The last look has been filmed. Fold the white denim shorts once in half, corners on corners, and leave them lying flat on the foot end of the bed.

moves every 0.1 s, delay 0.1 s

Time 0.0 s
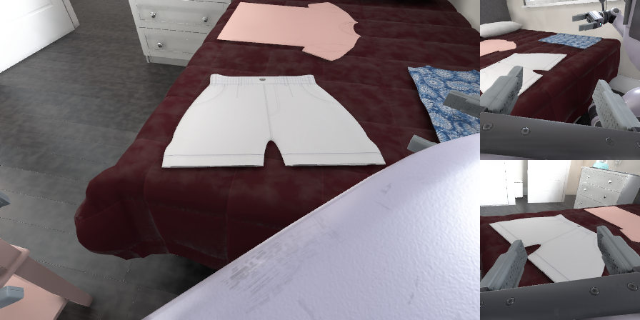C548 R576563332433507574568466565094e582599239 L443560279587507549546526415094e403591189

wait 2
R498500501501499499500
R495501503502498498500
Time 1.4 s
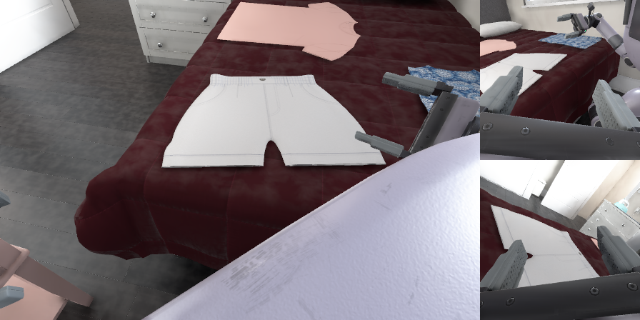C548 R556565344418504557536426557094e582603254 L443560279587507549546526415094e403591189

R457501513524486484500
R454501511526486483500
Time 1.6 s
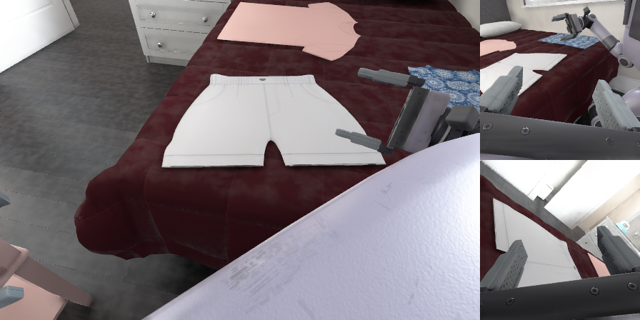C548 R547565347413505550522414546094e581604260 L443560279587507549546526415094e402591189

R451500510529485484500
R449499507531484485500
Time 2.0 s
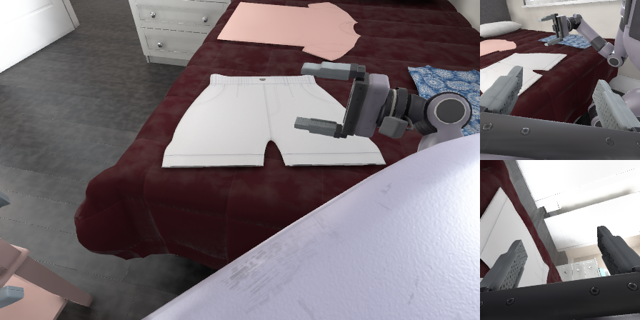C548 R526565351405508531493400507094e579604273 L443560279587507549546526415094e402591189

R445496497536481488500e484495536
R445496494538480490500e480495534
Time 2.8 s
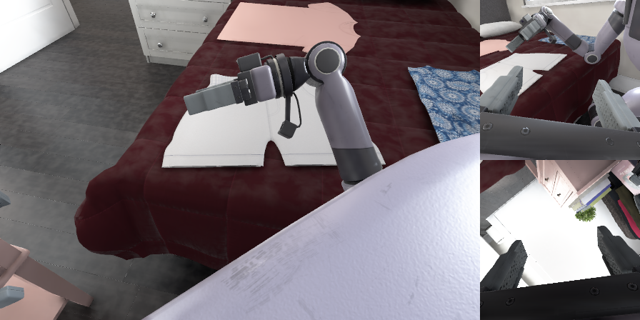C548 R480563343404526487501460408094e563598302 L443560279587507549546526415094e402591189

R460504480544474495500
R465506482543474495500
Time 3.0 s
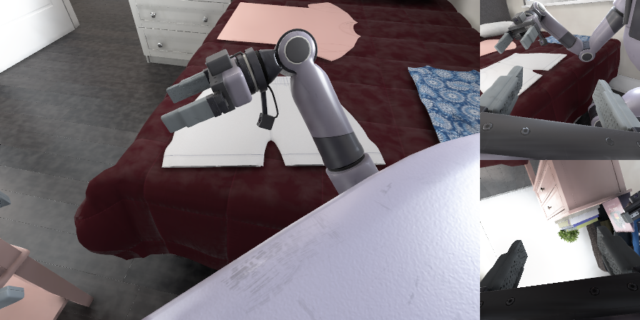C548 R470563339409536480518491402094e558594309 L443560280587507549546526415094e403591189

R470508484543473495500e483475526
R474510487542472495500e485473525
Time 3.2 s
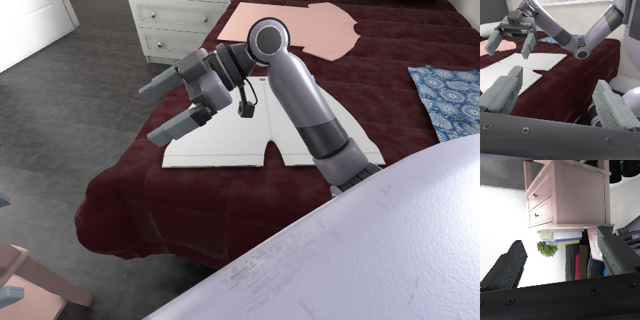C548 R463565335415547476537520409094e554589314 L443560279587507549546526415094e403591189

R479512491540473494500e486473522
R483513494538473493500e486473520
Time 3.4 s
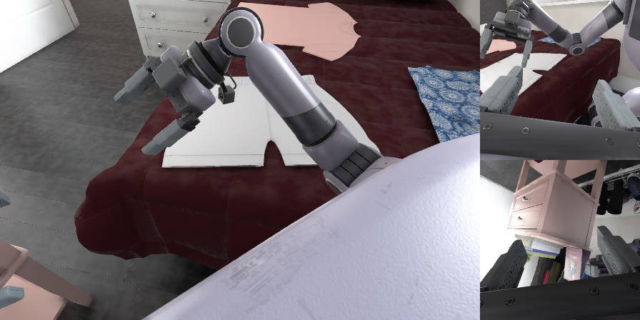C548 R458567333423559475555543429094e551583320 L443560279587507549546526415094e403591189

R488514499537473493500e488473518
R492514503535473492500e490473516
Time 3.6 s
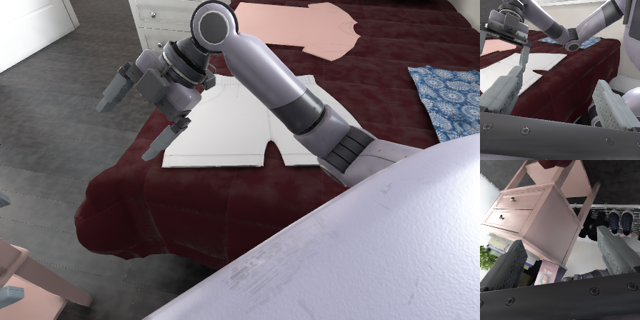C548 R455570332431570479570555455094e547578324 L443560280587507549546526415094e403591189

R495513507532474492500e491474514
R498512510530475491500e492475512
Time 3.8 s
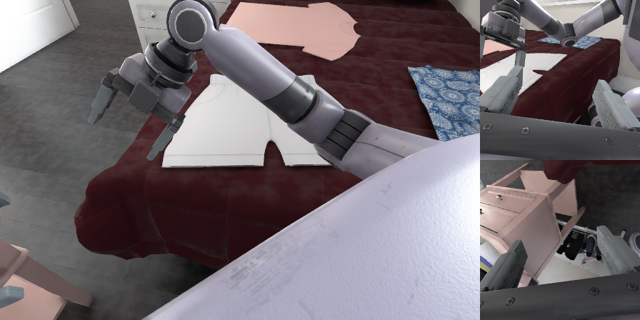C548 R453573333440578485580558485094e545572328 L443560279587507549546526415094e402591189

R501510513528477490500e493476510
R503508515525478489500e494476509
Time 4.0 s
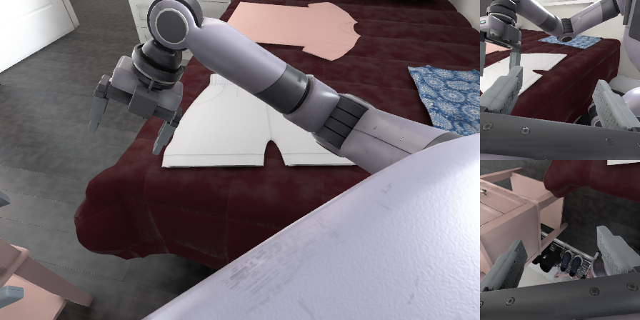C548 R453575335448585493584552512094e543566330 L443559279587507549546526415094e402591189

R504507517522480489500e495477508
R505505518520481489500e497478507
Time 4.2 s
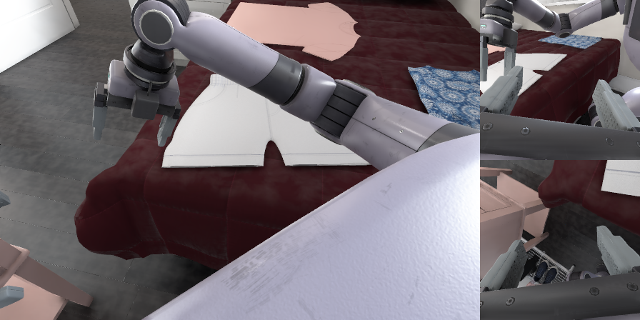C548 R453577338456590501585541533094e542561332 L443560280587507549546526415094e402591189

R506503518519483490500e497482505
R507502517516485490500e498484504
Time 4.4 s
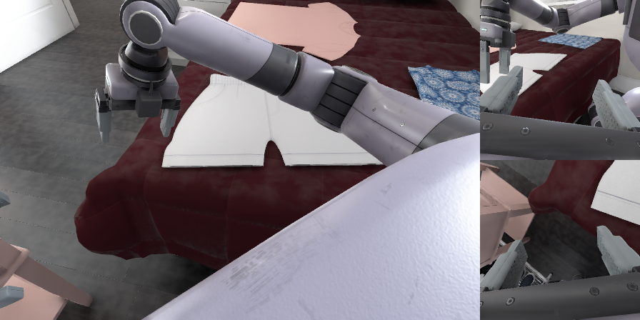C548 R455578342463593509582528550094e541556334 L443559279587507549546526415094e402591189

R507502515513487491500e499484504
R506500514511489492500
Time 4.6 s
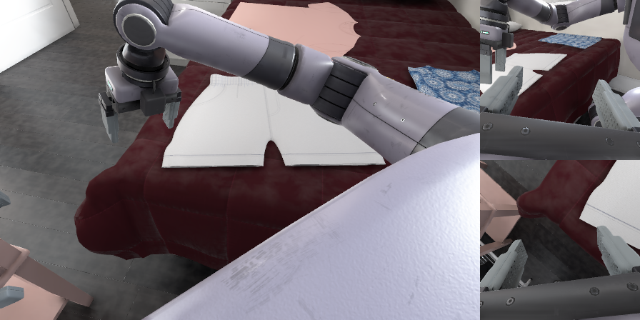C548 R456578346469594516578516561094e540553334 L443560279587507549546526415094e402591189

R505499512509491493500
R505499510508493494500
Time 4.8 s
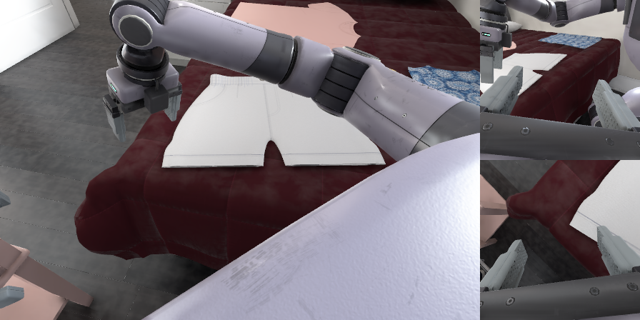C548 R457578349473594521574506567094e540550335 L443560279587507549546526415094e403591189

R504500508506495495500
R502500505503497497500
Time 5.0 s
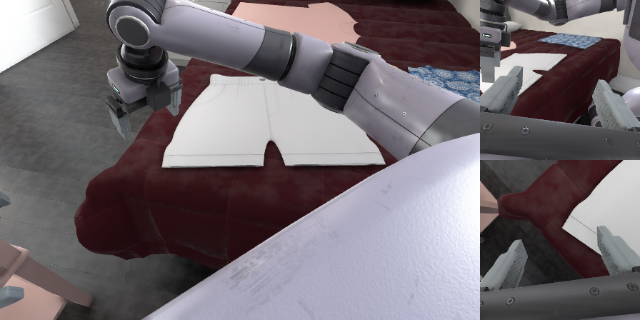C548 R458578351476594525570499571094e540548335 L443560279587507549546526415094e403591189

R501499502501499499500
hold
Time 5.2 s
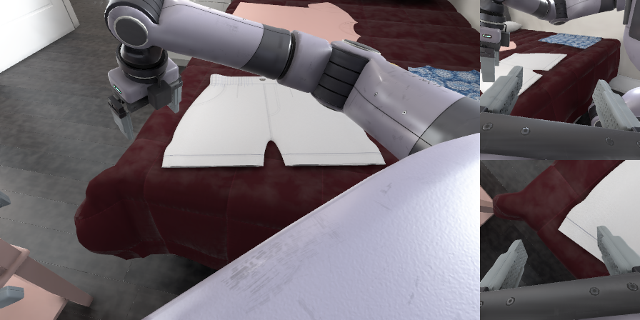C548 R459578352478594526569497572094e540548336 L443560279587507549546526415094e403591189

R500500500
R500500500500500500500
hold
R499510502500500500494
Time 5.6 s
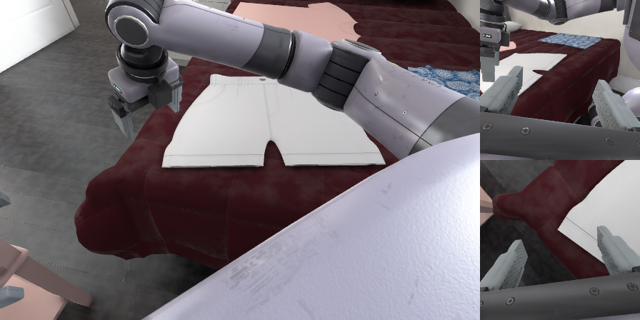C548 R459578352478594526569497572094e540548336 L443560279587507549546526415094e403591189

R497528505
R495541507500500500488
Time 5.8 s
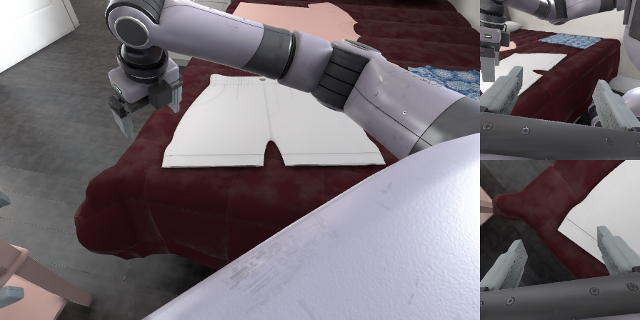C548 R459579352478594526569497572094e540548336 L443560279587507549546526415094e403591189

R495544508
R496544508500500500495
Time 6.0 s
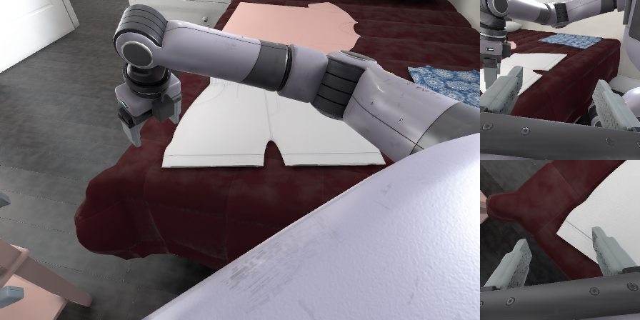C548 R458588354478594526569497572082e540552335 L443560279587507549546526415094e403591189

R497544507
R497541505
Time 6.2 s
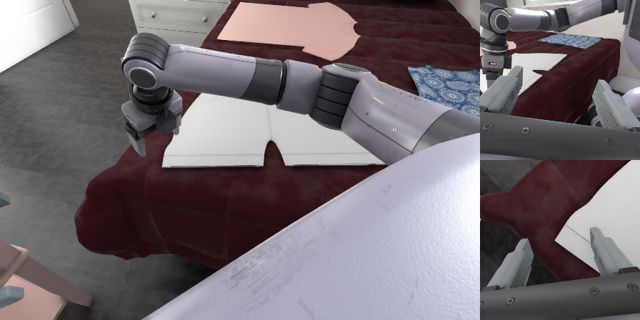C548 R457597356478594526569497572077e540556333 L443560279587507549546526415094e403591189

R498534503
R499525501
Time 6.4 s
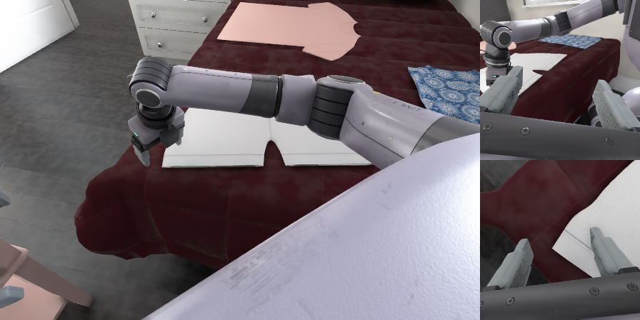C548 R456606357478594526569496572077e539560332 L443560279587507549546526415094e403591189

R500518500
R501512500
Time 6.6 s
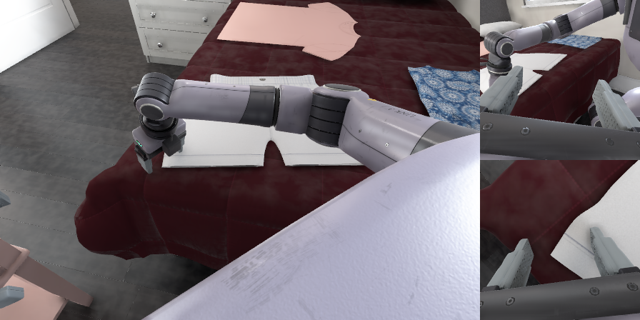C548 R456612357478594526569496572077e539562331 L443560279587507549546526415094e402591189

R501512500500500500500
hold
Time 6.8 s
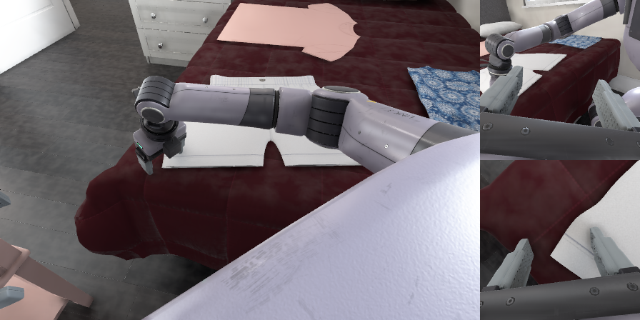C548 R455612357478594526569496572077e539562331 L443560280587507549546526415094e402591190

hold
R503509502499500500486
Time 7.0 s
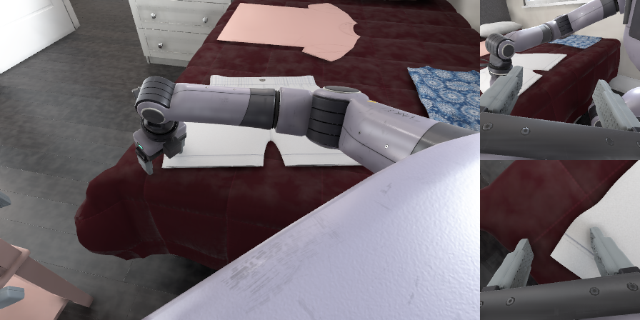C548 R455612357477594527569496572077e539562331 L443560280587507549546526415094e402591190

R505505504499500500474
R506504506
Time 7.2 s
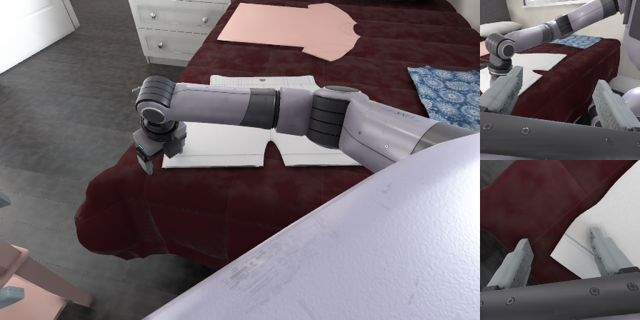C548 R456612357477594527569496572077e539562331 L443560280587507549546526415094e402591190

R507504507500500500466
R503504503
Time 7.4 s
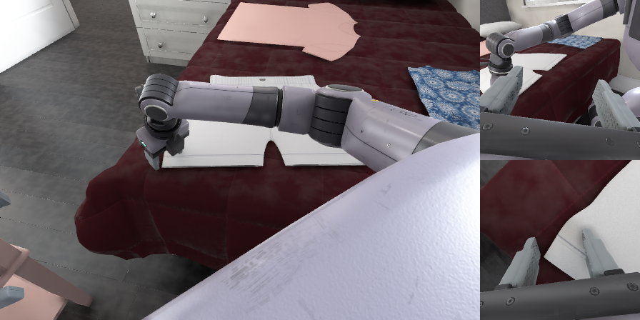C548 R458612359478594527570495572052e540562332 L443560280587507549546526415094e403591190

R504505503499500500490
R506505505499501500490
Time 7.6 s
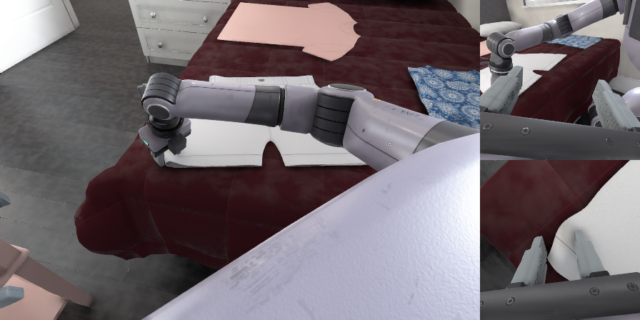C548 R458612360478594527569495572039e541562332 L443560280587507549546526415094e402591190

R505505504498500500490
R507505506499500500490
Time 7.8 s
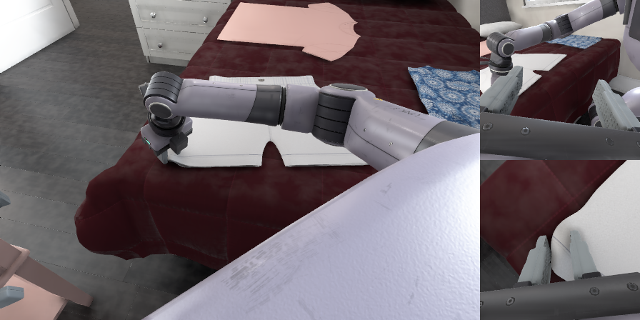C548 R459612361478594527569495572028e541562332 L443560280587507549546526415094e402591190

R506505505499500500490
R507505506499500500491
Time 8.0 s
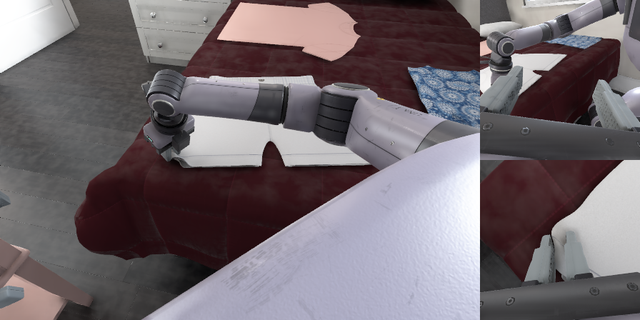C548 R460612362477594527569496572018e542562332 L443560280587507549546526415094e402591190

R506505505499500500495
R506505505
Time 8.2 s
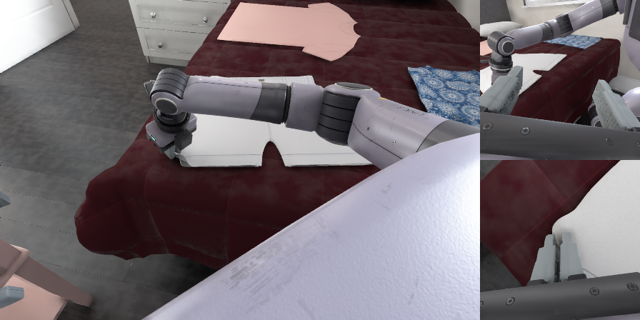C548 R461611363477594526569496572009e543562332 L443560280587507549546526415094e402591190

R505506503
R504506503
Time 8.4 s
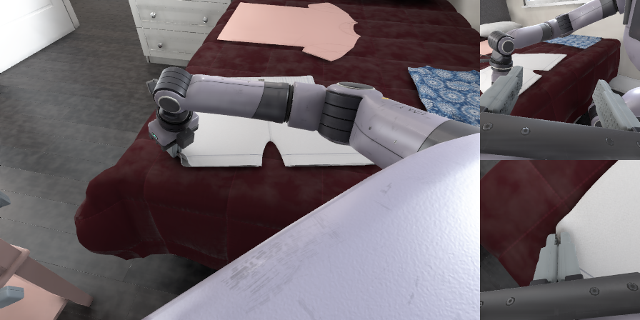C548 R461611363477594526569497573005e544562332 L443560280587507549546526415094e402591190

R504505503
R505500503500501499490
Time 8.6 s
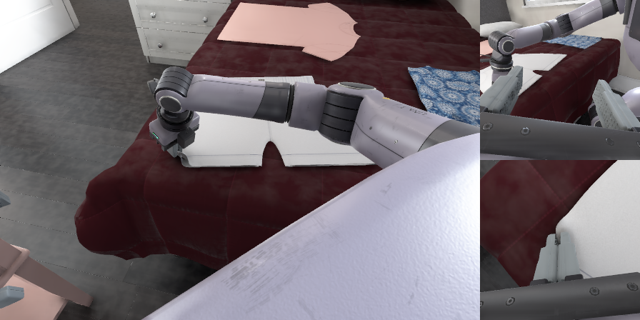C548 R462611364476594526569497573005e544562333 L443560280587507549546526415094e402591190

R505493504e503491504
R504481504e503487505
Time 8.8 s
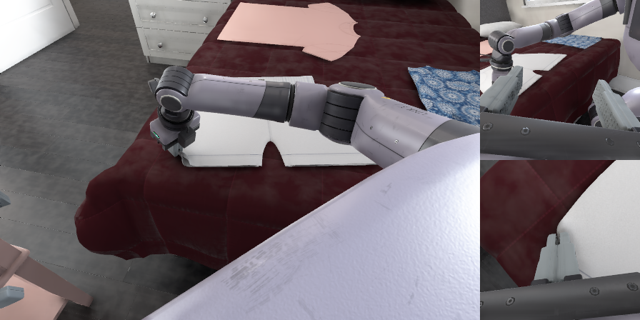C548 R462611364477594526569497572004e545562333 L443560280587507549546526415094e402591190

R503472504
R502480502
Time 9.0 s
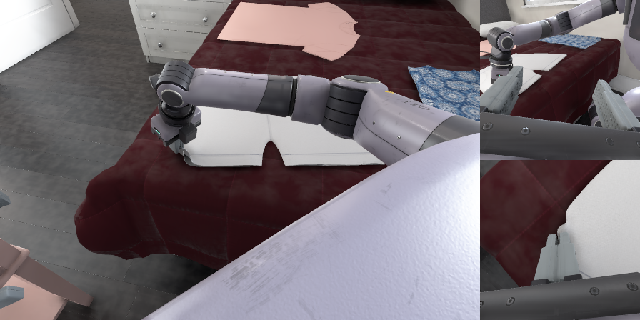C548 R463608365477594526569497572004e545559334 L443559279587507549546526415094e403591189

R501492501
hold
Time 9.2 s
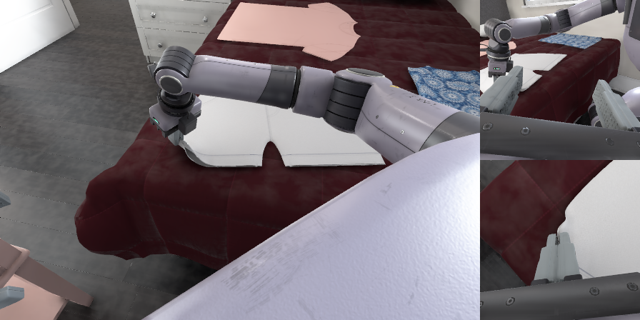C548 R464603365477594526569497572004e546557334 L443560279587507549546526415094e403591189

hold
hold
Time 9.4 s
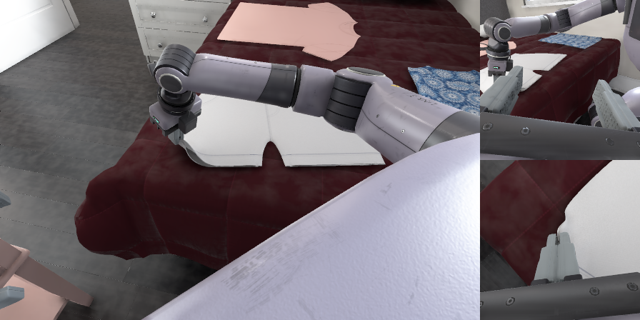C548 R464603365478594526569497572004e546557334 L443560279587507549546526415094e403591189

R502481508499502501500
R506462516498505502500
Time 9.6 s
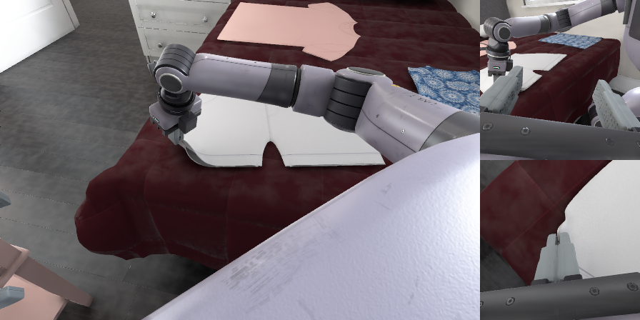C548 R464603365478594526570497572004e546557334 L443560279587507549546526415094e403591189

R515456521498508502500
R525462522499510501500
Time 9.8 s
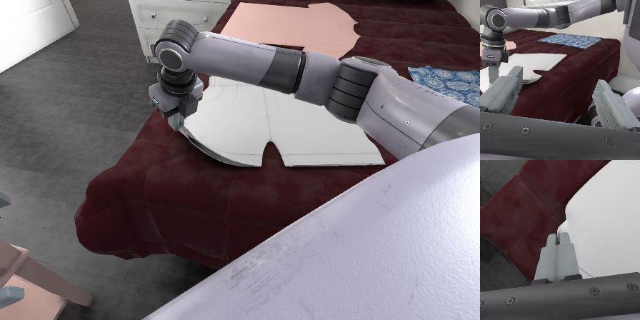C548 R466593370477594526573499569004e546553335 L443560279587507549546526415094e403591189

R534468522500512500500
R540474520500514499500
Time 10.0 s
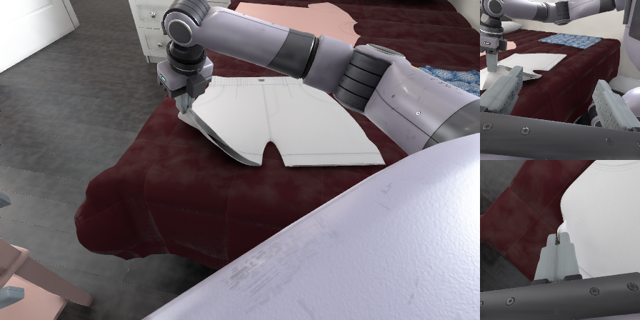C548 R472585374478594527578500563004e549550337 L443560279587507549546526415094e403591189

R545479518500516499500
R547482515500517500500
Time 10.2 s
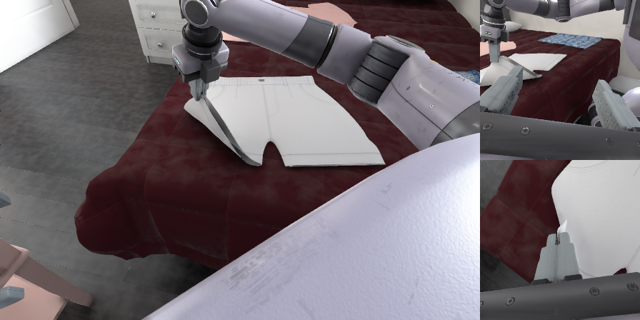C548 R481580378482594529584500554004e555547337 L443560279587507549546526415094e403591189

R549486512500518500500
R550489510500518499500
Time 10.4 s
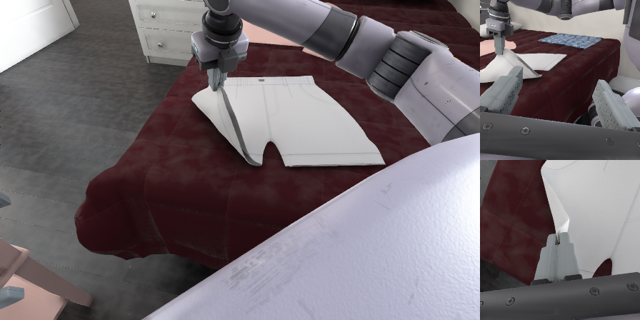C548 R491576381485594532590500543004e561546337 L443560279587507549546526415094e403591189

R551492508499518499500
R551493507499518500500
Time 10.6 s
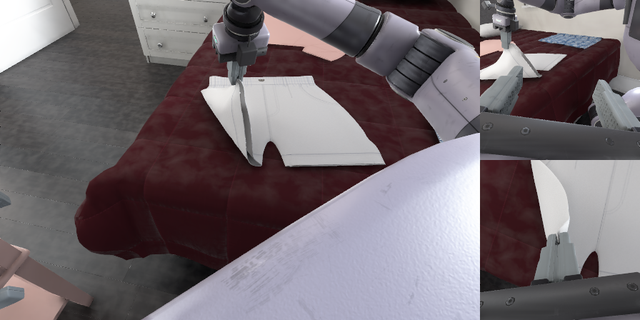C548 R502574383490594533595500530004e568545337 L443560279587507549546526415094e403591189

R552495505500518500500
R551497503500518499500
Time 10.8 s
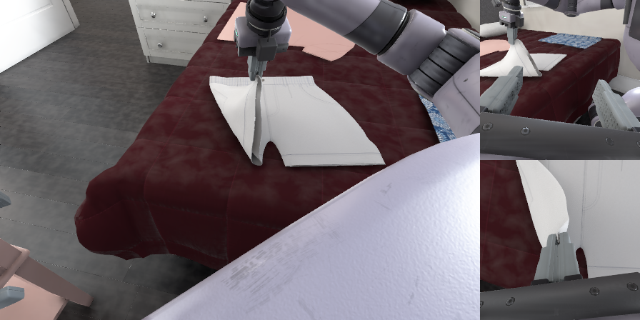C548 R513573384494594534599501517004e576544335 L443560279587507549546526415094e403591189

R551499501500518499500
R551501499500519499500
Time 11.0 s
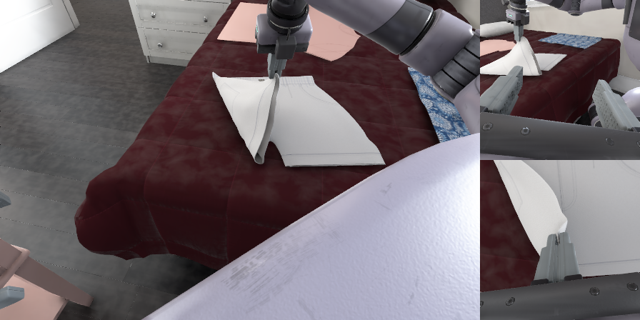C548 R524572385499594535600500504004e583544333 L443560279587507549546526415094e403591189

R551503497499518499500
R552504496499518500500
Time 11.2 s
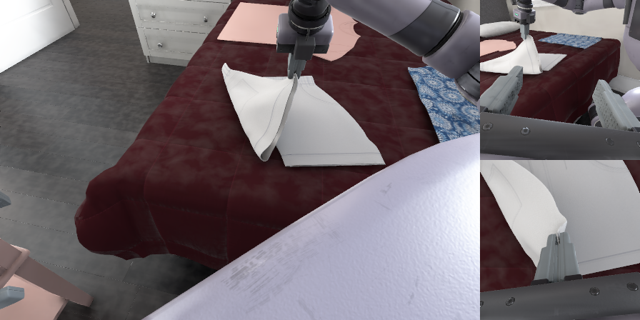C548 R535572384503594535599500490004e590543330 L443560279587507549546526415094e403591189

R551507494500518500500
R550509491500518499500
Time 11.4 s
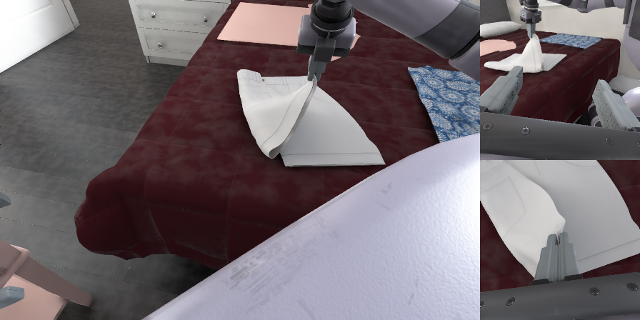C548 R546574383507594534597501477004e597542326 L443560279587507549546526415094e403591189

R551512489500518499500
R549515486500518500500
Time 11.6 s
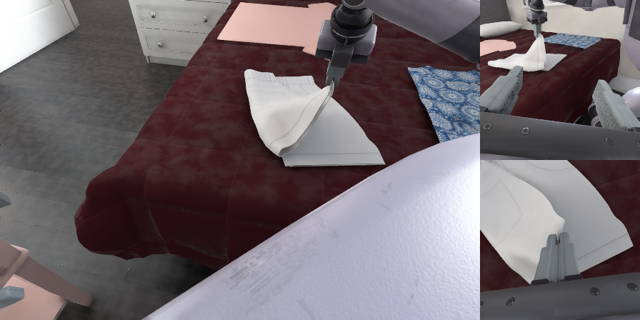C548 R557576381512594533593500464004e603541321 L443560279587507549546526415094e403591189

R546520483499517500500
R542525481499515499500
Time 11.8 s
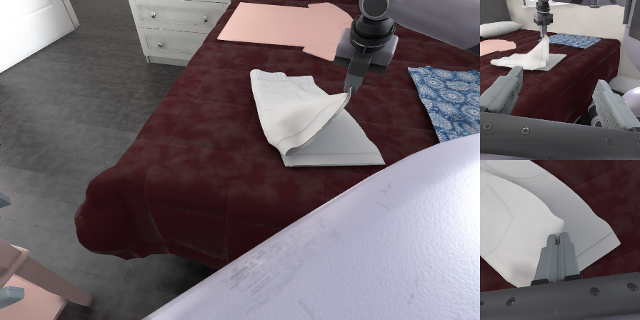C548 R567579378516594531588500453004e610538315 L443560279587507549546526415094e403591189

R534531479500512500500
R525536479500509500500
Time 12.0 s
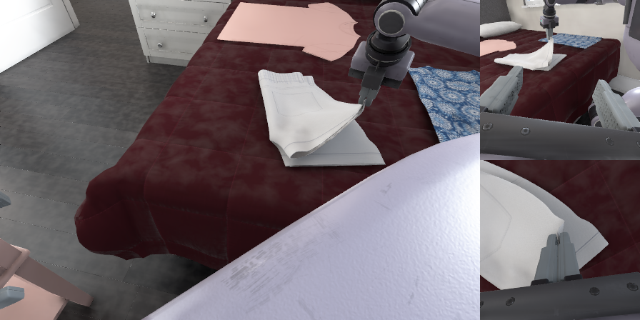C548 R576585374520594529583500444004e615535310 L443560279587507549546526415094e403591189

R515535482499506500500
R507531487499504500500
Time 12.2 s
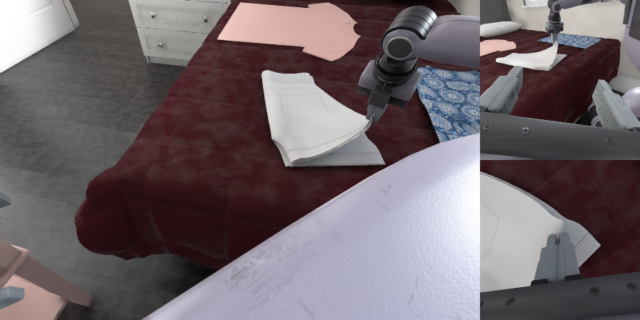C548 R580593370521594527579500439004e618532305 L443560280587507549546526415094e403591189

R503523491
R502517493500501499500
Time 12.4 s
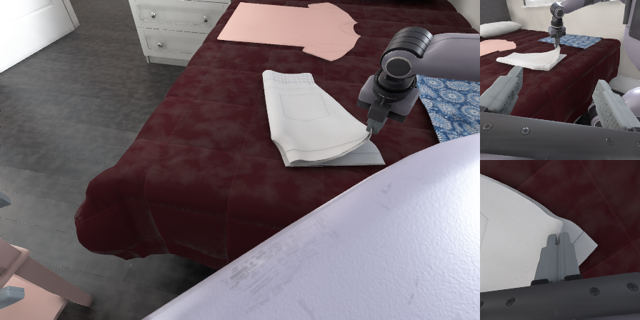C548 R581599368521594527578500437004e619531304 L443560279587507549546526415094e403591189

R501508496
hold
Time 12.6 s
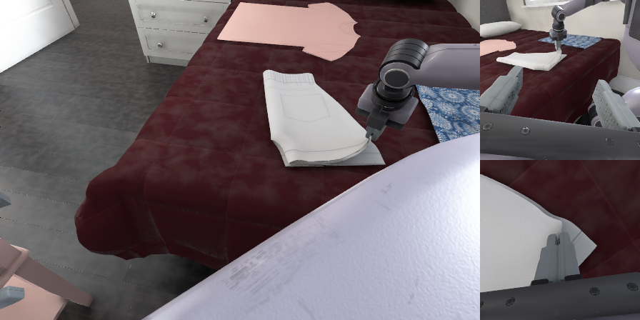C548 R581602366522594527578500437004e619531304 L443560279587507549546526415094e403591189

R500500500
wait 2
R501506499
